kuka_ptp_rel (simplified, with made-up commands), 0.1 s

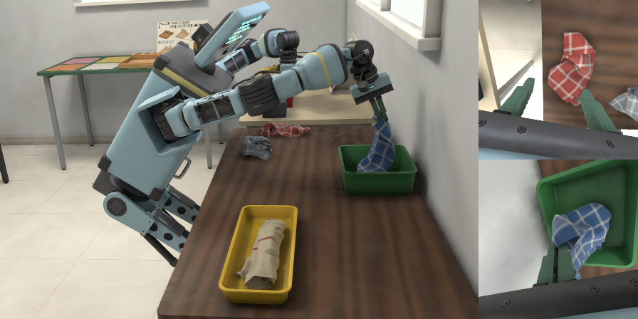R joints 146 30 -95 60 92 -85 120, 717 -271 209, 38 0 -93, -93 1 -38, 3. L joints 149 60 -90 117 110 -103 48, 436 283 161, 1 0 -100, -19 -98 0, 70. Torso joints 276. Base. Camera 475 -1737 645, -12 93 -35, 99 11 -6

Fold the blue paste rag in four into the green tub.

R: PTP_REL {A1 -0.17, A2 -0.43, A3 -1.73, A4 -1.21, A5 1.05, A6 2.29, A7 -0.66}
R: GRIP(3.7)
L: PTP_REL {A1 0.06, A2 -0.03, A3 0.03, A4 0.02, A5 0.05, A6 -0.04, A7 0.06}
